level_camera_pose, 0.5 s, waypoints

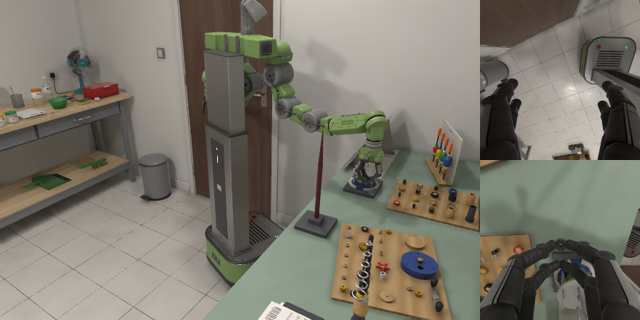R 521 703 1324, 0 100 0, -85 0 53, 12, tips 18 -12 147, 18 15 146, -18 5 146, -18 -6 146. L -215 696 2290, 0 100 0, 53 0 -85, 126, tips 18 74 147, 18 -74 147, -18 -74 147, -18 74 147. Base. Camera 820, -1 41 91, 100 3 0
R630676581500600500415500553012t500500500i500500500m500500500r500500500 L446674823500600500553500415126t500500500i500500500m500500500r500500500 B500500500

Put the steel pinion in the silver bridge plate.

R639657609500600500415500553000t500507497i500490496m500491496r500508496
